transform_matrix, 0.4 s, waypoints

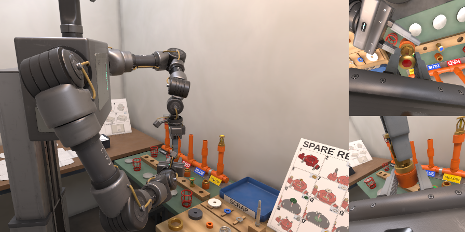R 402 206 185, 31 95 0, 95 -31 1, 37. L 399 197 236, 1 0 -100, -1 100 0, 28. Base. Camera 268 -837 668, 12 96 -25, 99 -12 1
right matrix: -0.005 0.952 0.307 0.402 0.002 -0.307 0.952 0.206 1.000 0.005 0.000 0.185; gripper: 0.037
left matrix: -1.000 -0.011 0.006 0.399 -0.011 1.000 0.000 0.197 -0.006 0.000 -1.000 0.236; gripper: 0.028
base: 0.000 0.000 0.000

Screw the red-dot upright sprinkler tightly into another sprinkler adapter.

right matrix: -0.001 0.951 0.309 0.402 0.000 -0.309 0.951 0.207 1.000 0.001 0.001 0.185; gripper: 0.031
left matrix: -0.635 0.773 0.007 0.398 0.773 0.635 -0.002 0.197 -0.006 0.004 -1.000 0.237; gripper: 0.001
